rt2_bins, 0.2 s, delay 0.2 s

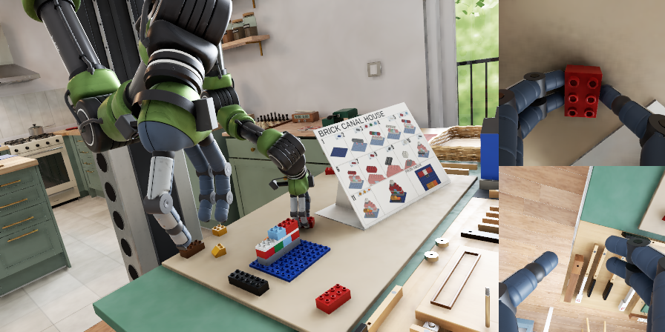R 600 -319 316, 0 0 -100, -33 94 0, 45, tips 0 -32 145, 12 30 146, -12 31 146. L 315 222 31, 0 0 -100, -37 93 0, 30, tips 0 24 146, 12 -23 147, -12 -23 147. Base. Camera 921 -531 467, -70 67 -25, 71 68 -17

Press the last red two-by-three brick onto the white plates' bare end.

0 128 128 128 128 128 128 163 128 128 128 128 128 128 128 128 128 128 128 128 128 128 128 233 128 122 125 128 133 126 128 133 126 128 128 128
